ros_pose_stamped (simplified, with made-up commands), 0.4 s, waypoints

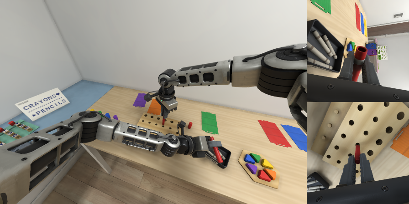R 490 -20 121, 0 0 -100, 84 55 0, 10. L 356 -232 108, 23 -94 -26, -34 -33 88, 17. Base. Head 5 40. Camera 125 7 515, 76 6 -65, 8 -100 0
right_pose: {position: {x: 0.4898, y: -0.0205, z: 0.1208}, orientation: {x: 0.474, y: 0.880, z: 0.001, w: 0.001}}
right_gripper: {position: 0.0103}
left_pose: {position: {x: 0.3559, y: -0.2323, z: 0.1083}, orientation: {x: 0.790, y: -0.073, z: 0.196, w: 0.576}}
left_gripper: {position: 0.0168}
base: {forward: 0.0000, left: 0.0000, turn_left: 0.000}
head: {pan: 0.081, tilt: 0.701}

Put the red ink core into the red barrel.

right_pose: {position: {x: 0.4895, y: -0.0205, z: 0.1825}, orientation: {x: 0.475, y: 0.880, z: -0.001, w: 0.001}}
right_gripper: {position: 0.0000}
left_pose: {position: {x: 0.3979, y: -0.1362, z: 0.1153}, orientation: {x: 0.783, y: -0.168, z: 0.364, w: 0.475}}
left_gripper: {position: 0.0000}
base: {forward: -0.0001, left: 0.0000, turn_left: 0.000}
